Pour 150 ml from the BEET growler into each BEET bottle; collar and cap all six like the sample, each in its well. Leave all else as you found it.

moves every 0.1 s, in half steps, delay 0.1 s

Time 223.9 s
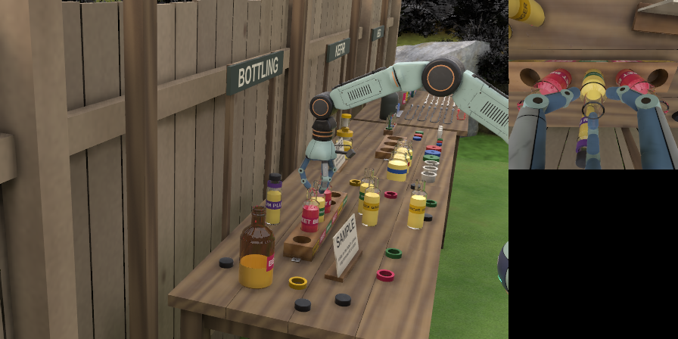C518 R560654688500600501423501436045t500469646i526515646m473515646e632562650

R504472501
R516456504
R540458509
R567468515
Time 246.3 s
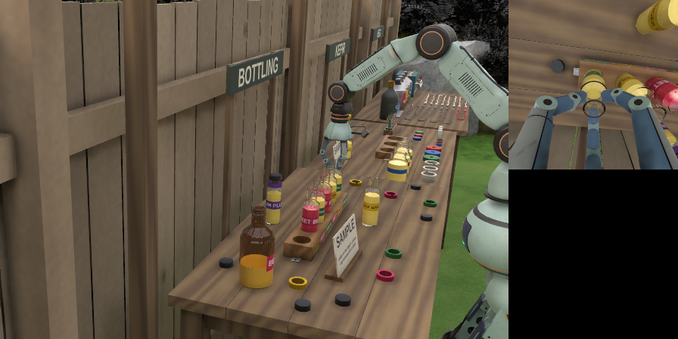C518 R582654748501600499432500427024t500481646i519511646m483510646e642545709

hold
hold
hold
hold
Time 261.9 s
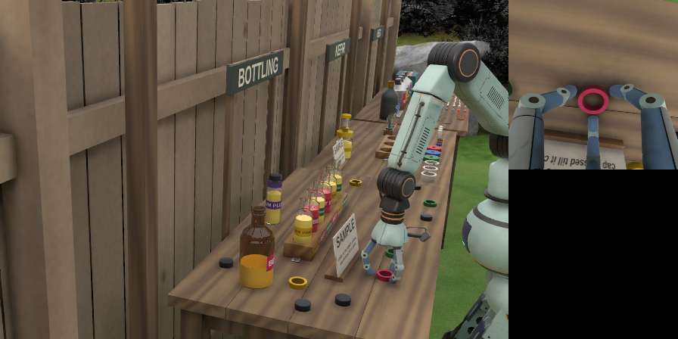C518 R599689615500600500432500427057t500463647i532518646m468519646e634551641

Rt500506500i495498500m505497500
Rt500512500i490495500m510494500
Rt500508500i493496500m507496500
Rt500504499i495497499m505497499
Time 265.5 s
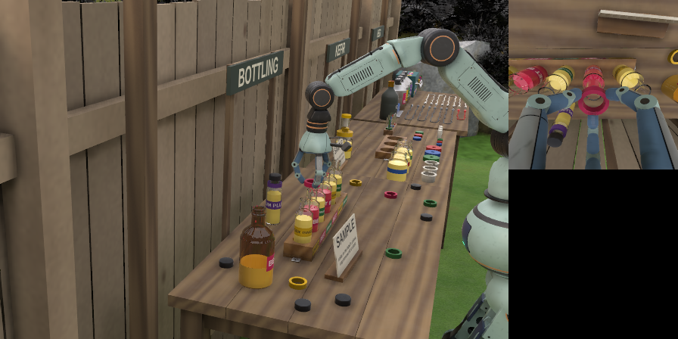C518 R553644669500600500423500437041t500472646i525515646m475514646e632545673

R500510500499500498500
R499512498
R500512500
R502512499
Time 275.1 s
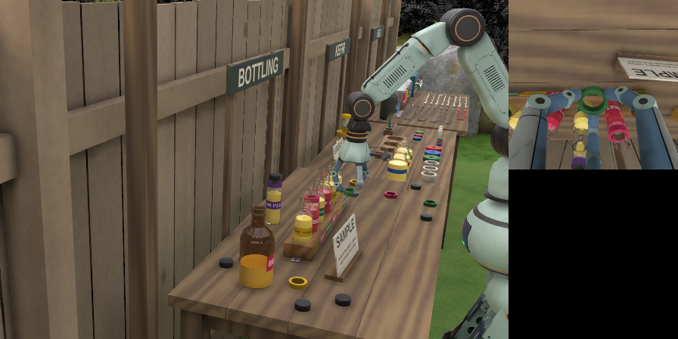C518 R577646676500600500423500436040t500472646i524514646m475514646e647533677

R428472551
R429490549
R445502538
R462506526
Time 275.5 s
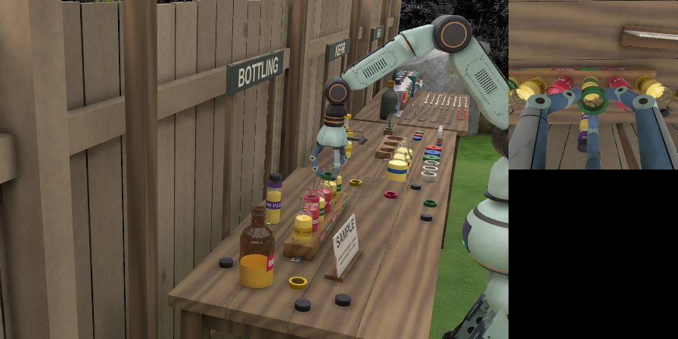C518 R564643686500600500423500437040t500472646i524514646m475514646e638539681

R483504512
hold
hold
hold
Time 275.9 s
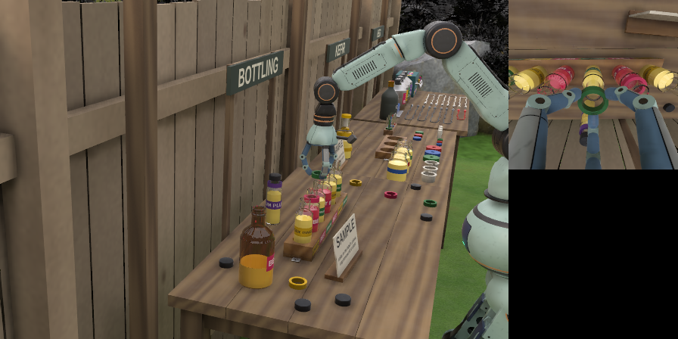C518 R560643688500600500423500437040t500472646i524514646m475514646e637541681

hold
R500504500i486492494m513491495
R500508500
R500512500
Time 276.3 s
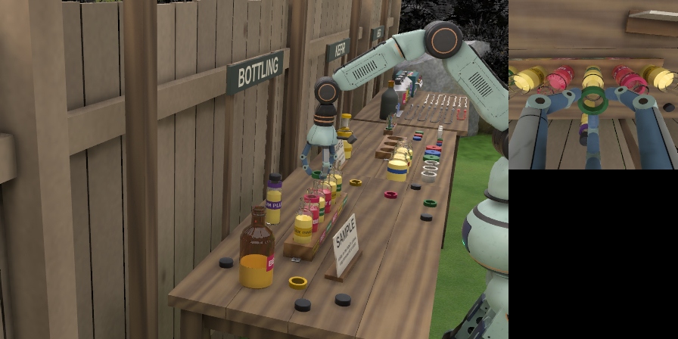C518 R560644688500600500423500437040t500472646i524514646m475514646e637541681

R500512500498500501500
R500510500
R498510501
R498510501
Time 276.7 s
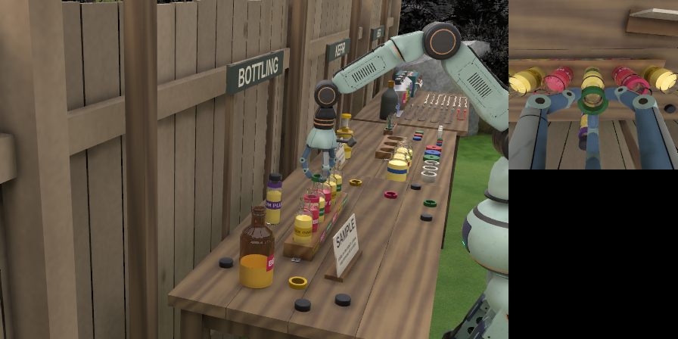C518 R560647688499600499423499437040t500472646i524514646m475514646e636542682

R500512500
R500512500
R500510500
R500510500
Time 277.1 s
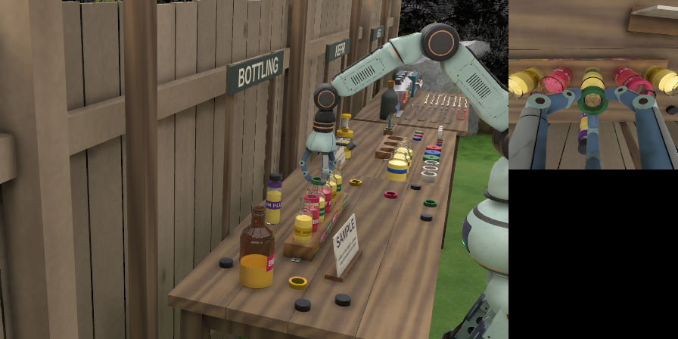C518 R560649688499600499423499437040t500472646i524514646m475514646e635543682

R500512500
R500512500
R500512500
R500510500
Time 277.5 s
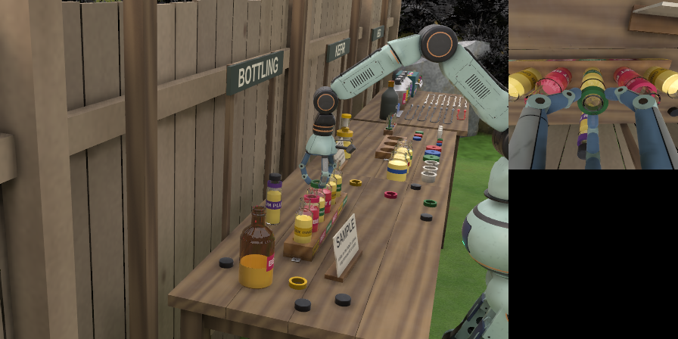C518 R560651688499600499423499437040t500472646i524514646m475514646e634544682

R500510500
R500512500
R500512500
R500512500
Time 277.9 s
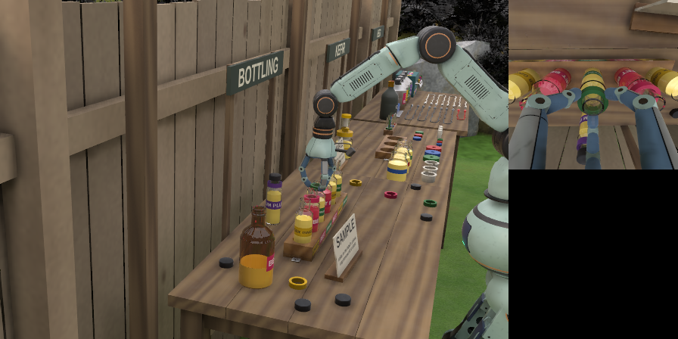C518 R560654688499600499423499437040t500472646i524514646m475514646e633545682

R500510500
R502510499
R502508499
R500500500
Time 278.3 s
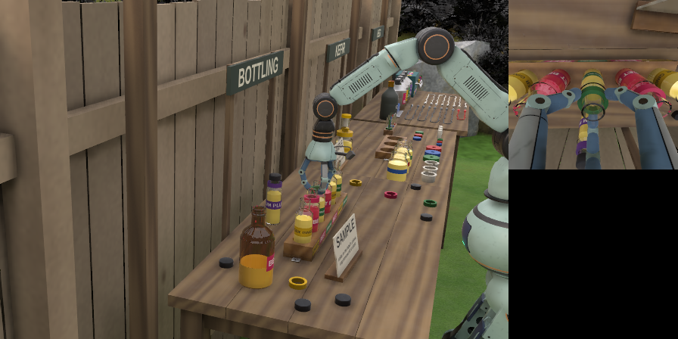C518 R560656688499600499423499437040t500472646i524514646m474514646e632545682

hold
hold
hold
Rt500510497i488491495m514493495
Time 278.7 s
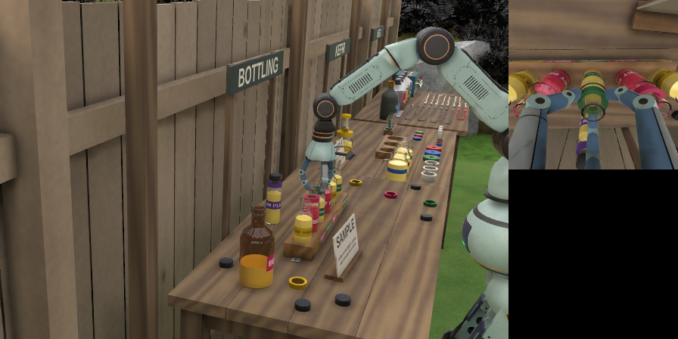C518 R560656688499600499423499437040t500472646i524514646m474514646e632545682

hold
hold
Ri487492495m513492495
Rt500505499i494497498m506496498
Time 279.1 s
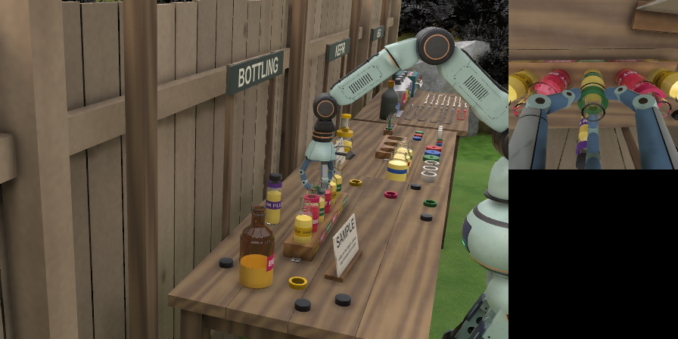C518 R560656688499600499423499437040t500471646i525513646m475514646e632545682

Rt500499500i500501500m499500500
Rt500498500i502501500m498501500
Rt500496500i503502500m496502500
Rt500493500i507504500m494504500
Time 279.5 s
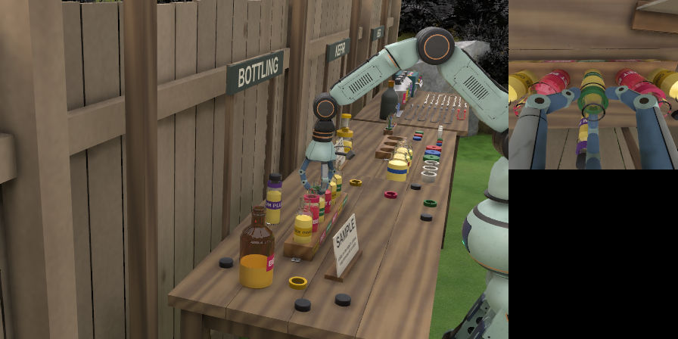C518 R560656688499600499423499437046t500469647i527514646m473515647e632545682

Ri506504500
Ri504503500m497502500
hold
hold
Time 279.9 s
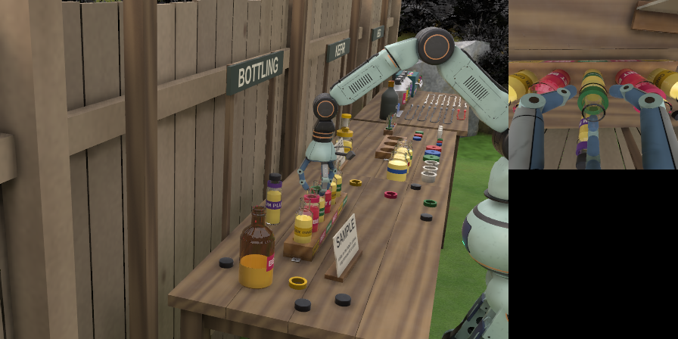C518 R560656688499600499423499437058t500463647i532518647m468518647e632545682

hold
R500486500
R501464502
R513448509
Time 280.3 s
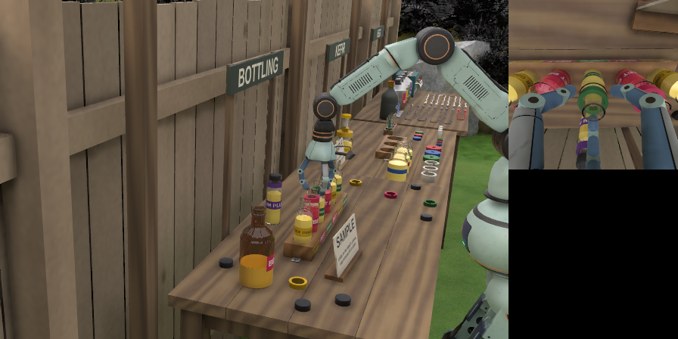C518 R560652688499600499423499437058t500463647i532518647m468518647e634544682

R531446520
R552454534
R573466549
R587480557
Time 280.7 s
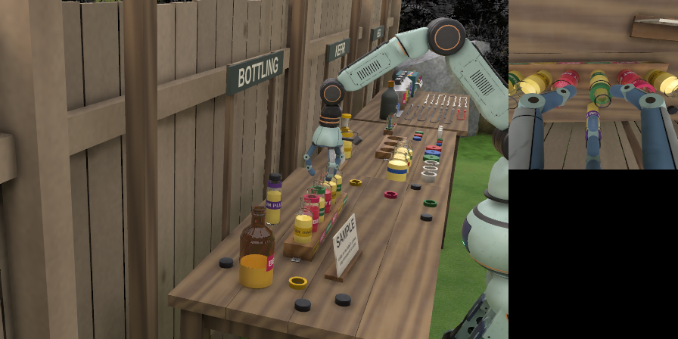C518 R568643694499600499423499436058t500463647i532518647m468518647e645535684

R592492560
R589506558
R587520557
R585530558
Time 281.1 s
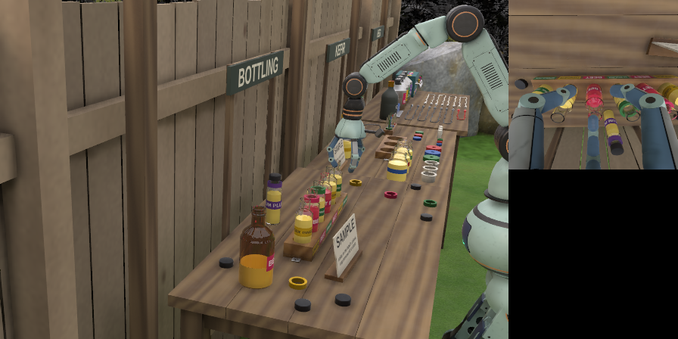C518 R588642707499600499423498436058t500463647i532518647m468518647e657528688

R584536556
R584540556
R584540556504500499500
R587540557
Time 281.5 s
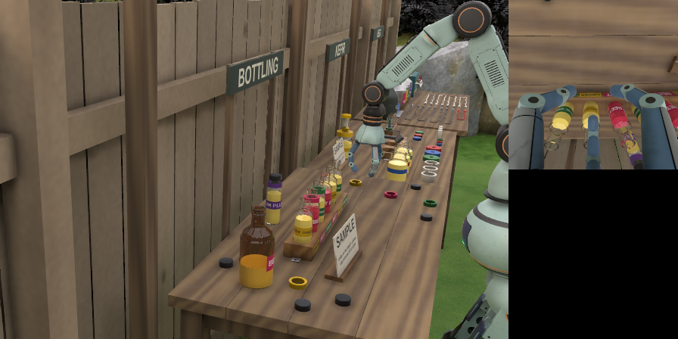C518 R607651719499600499423499436058t500463647i532518647m468518647e662526692

R584538556
R582540556
R584540556
R584538556
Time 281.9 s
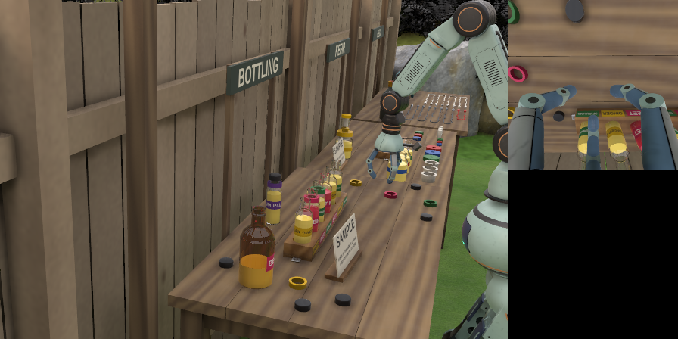C518 R625659731499600500423499436058t500463647i532518647m468518647e665527699

R587540557
R584540556
R584538556
R584536556501500498500
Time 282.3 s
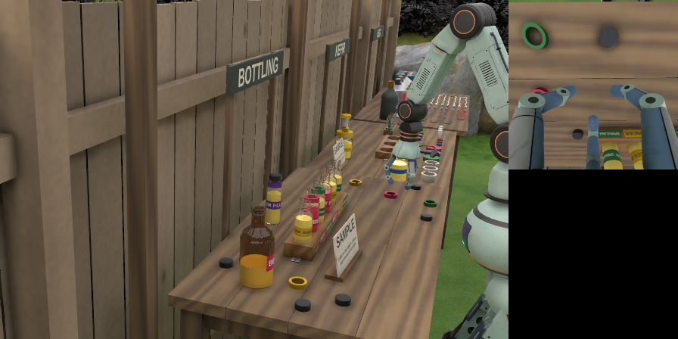C518 R646669745499600500423499436058t500463647i532518647m468518647e668530710

R587538557
R585536558
R582534556
R568528546
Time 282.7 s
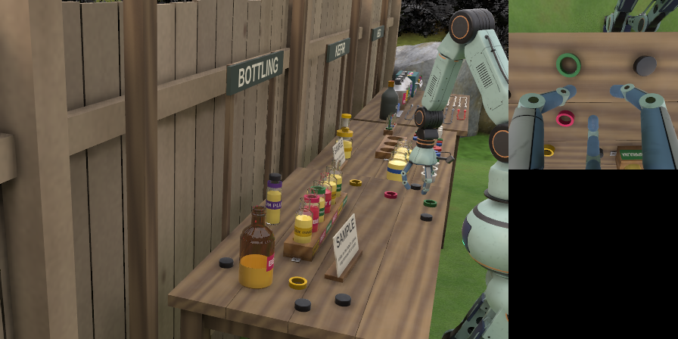C518 R663676756499600500423499436058t500463647i532518647m468518647e673535724

R549518531
R529510518
hold
R501502502
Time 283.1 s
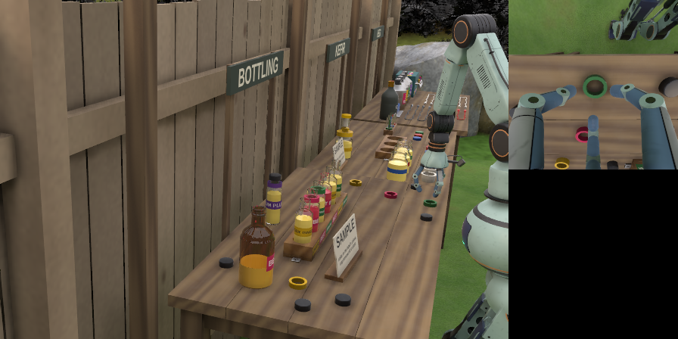C518 R672679762500600500423500436058t500463647i532518647m468518647e677537728

hold
hold
R501508498
R502520493
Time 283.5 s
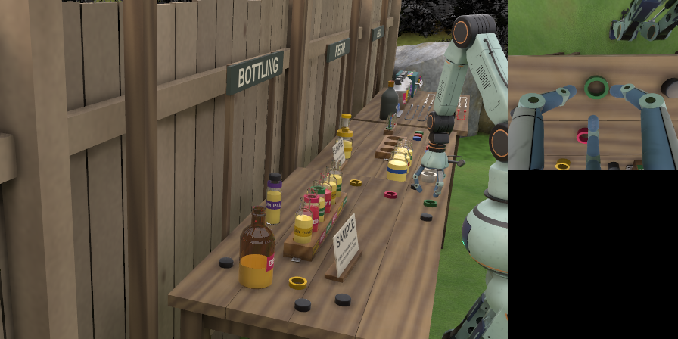C518 R672680762500600500423500436058t500463647i532518647m468518647e676537729

R501530491
R500534494
R501532496
R499526498
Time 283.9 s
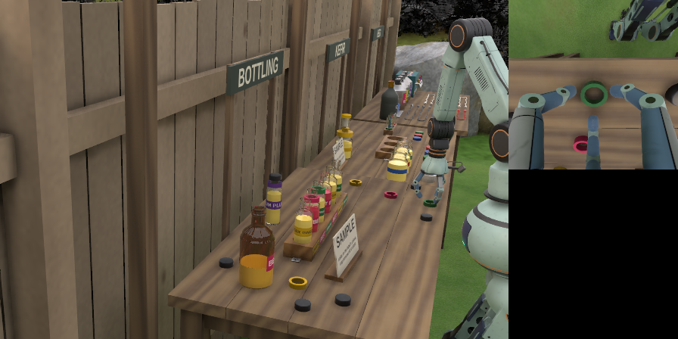C518 R672686760500600500423500436058t500463647i532518647m468518647e675542733

R500516500
R500508500
hold
Rt500501500i499500500m501499500
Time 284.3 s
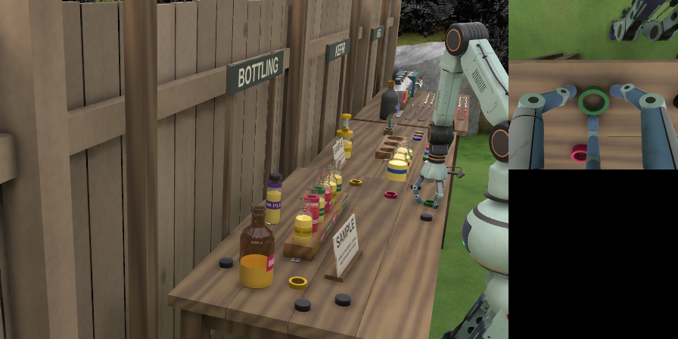C518 R672689760500600500423500436058t500463647i532518647m468518647e674544735

Rt500512500i490494500m510494500
hold
Rt500503499i496498499m505497499
Rt500506498i491495497m509495497
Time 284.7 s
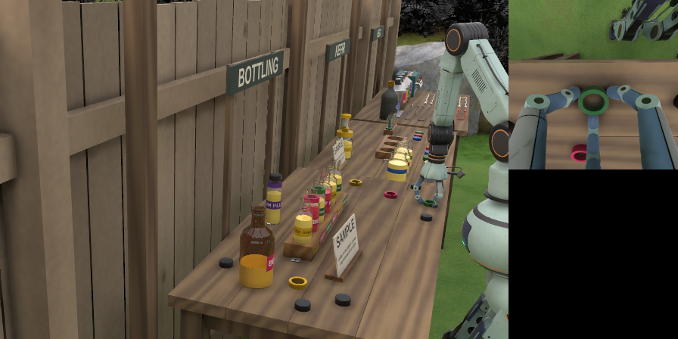C518 R672689760500600500423500436043t500471647i526515647m474515647e674544735

Rt500510496i486492494m514492494
Rt500511496
hold
hold
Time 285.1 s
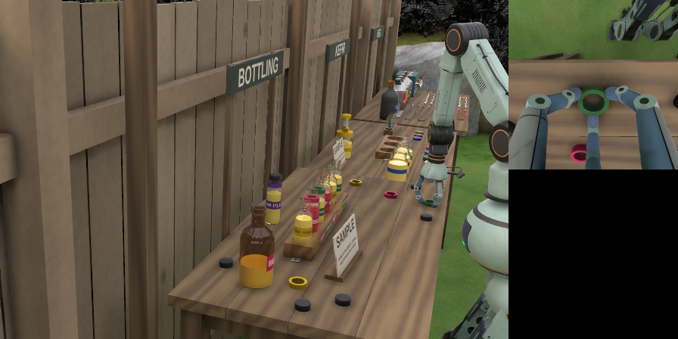C518 R672689760500600500423500436040t500472646i525514646m476514646e674544735

R493480498
R480460498
R456446495
R433440491
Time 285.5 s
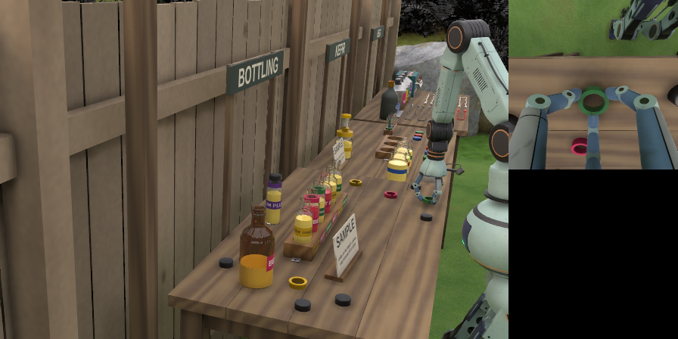C518 R669684760500600500423500436040t500472646i525514646m476514646e673539729

R415436488
R410438488
R406444487
R402450486
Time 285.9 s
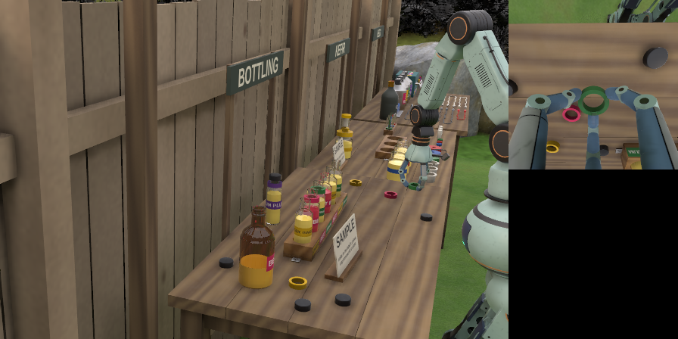C518 R651670757500600501423501436040t500472646i525514646m476514646e668532716

R399454485
R397454485
R398456487
R400458487
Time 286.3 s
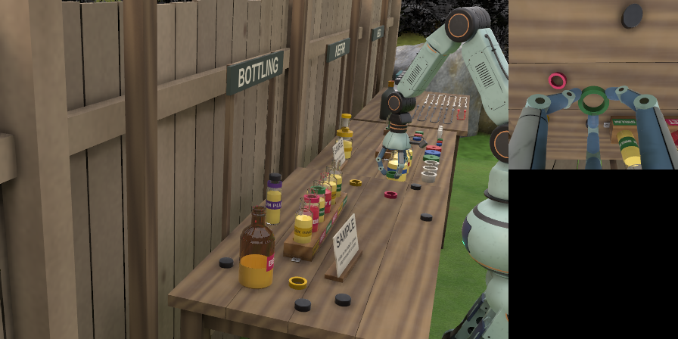C518 R629659754501600501423501436040t500472646i525514646m476514646e663531709

R397456485
R397456485
R398456487
R400458487
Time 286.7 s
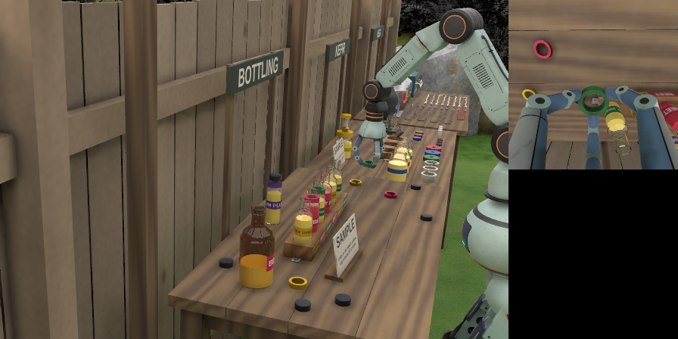C518 R603648751501600501423501436040t500472646i525514646m476514646e656533706

R404462488
R410470488
R430492490
R455512495t500509497m513491494
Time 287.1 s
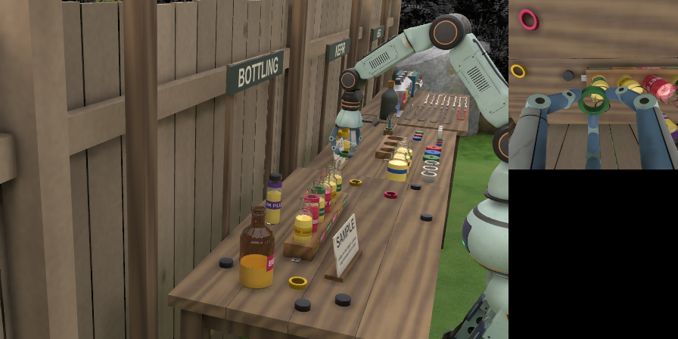C518 R586642748501600501423501436040t500472646i525514646m476514646e648539706

R479512498
hold
hold
hold
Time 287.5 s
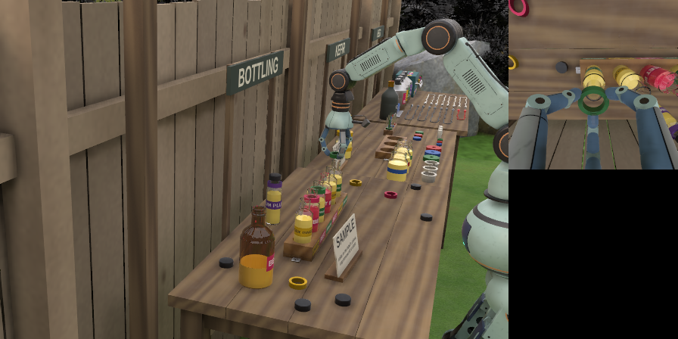C518 R582644748500600500423500436040t500472646i525514646m476514646e646540706

hold
hold
R500502500
R499508498498500501500
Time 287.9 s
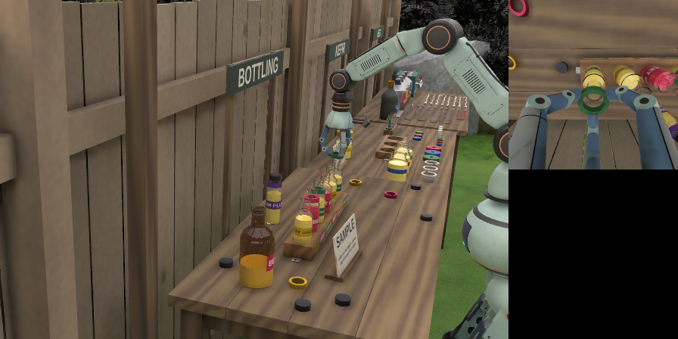C518 R582644748500600500423500436040t500472646i525514646m476514646e646540706

R499512498
R500512500
R500510500
R500510500
